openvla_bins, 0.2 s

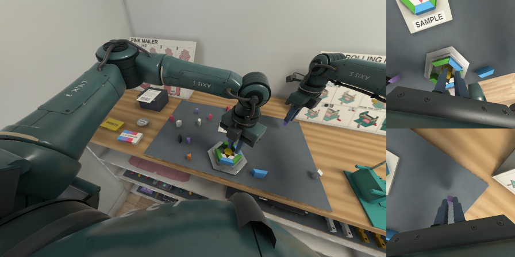R 398 -42 531, 0 71 70, 89 -32 32, 13. L 137 62 428, 3 70 72, 67 52 -54, 18. Base. Camera 418, 0 -71 -70

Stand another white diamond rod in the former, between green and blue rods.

115 123 112 128 121 121 26 114 111 143 128 119 122 60 128 128 128
